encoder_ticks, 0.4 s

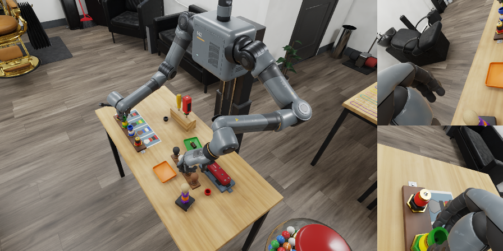R joints 22 9 -14 65 -3 -107 143, 514 -299 86, 8 9 -99, -64 -76 -12, 23, tips 17 27 123, 25 66 124, 6 66 123, -14 43 57. L joints -13 60 8 119 77 -64 -24, 469 371 288, 0 0 -100, -76 65 0, 58, tips 17 -10 124, 27 -84 125, 6 -85 125, -13 -40 66. Torso joints 835. Base. Camera 813 811 1064, -42 -59 -69, -82 57 1
2293,2149,1884,2786,2010,825,3680,23,17,27,123,25,66,124,6,66,123,-14,43,57,1905,2736,2135,3407,2919,1314,1776,58,17,-10,124,27,-84,125,6,-85,125,-13,-40,66,835,0,0,2048

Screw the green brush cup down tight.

2346,2117,1960,2708,2034,789,3830,8,26,74,97,23,40,114,6,44,112,-13,43,56,1906,2736,2135,3407,2921,1313,1776,58,17,-10,124,27,-84,125,6,-85,125,-13,-40,66,835,0,0,2048
